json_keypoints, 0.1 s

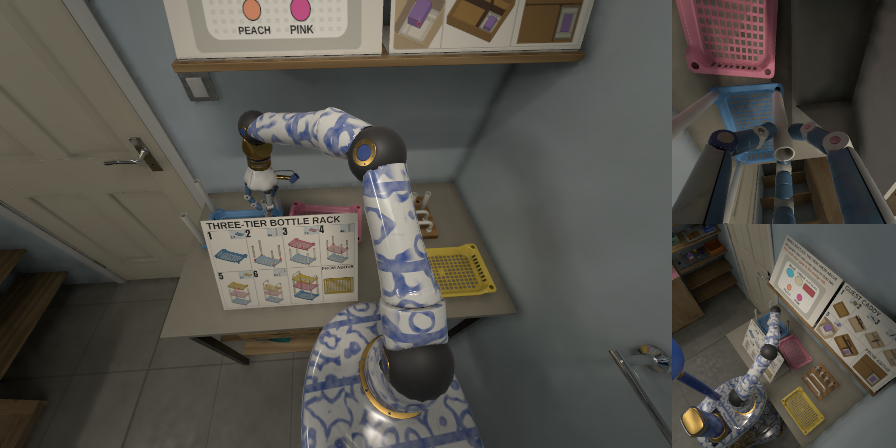R 541 278 212, -9 13 -99, -78 60 15, 15, tips 0 -18 146, 12 7 146, -13 7 146. Base. Camera 14 140 787, 59 -9 -80, -15 -99 0
{"arm": {"points": [551.8, 263.0, 330.9, 554.6, 267.6, 209.7, 527.0, 288.8, 215.0], "thumb": [0.0, -18.2, 146.3], "index": [12.4, 6.9, 146.4], "middle": [-12.7, 6.9, 145.8]}, "base": [0.0, 0.0, 0.000]}

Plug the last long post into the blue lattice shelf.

{"arm": {"points": [551.1, 262.3, 323.2, 548.6, 271.7, 203.2, 532.9, 283.8, 206.2], "thumb": [0.0, -6.3, 140.6], "index": [2.6, -3.2, 139.9], "middle": [-5.7, 1.9, 141.7]}, "base": [-0.1, -0.1, 0.000]}
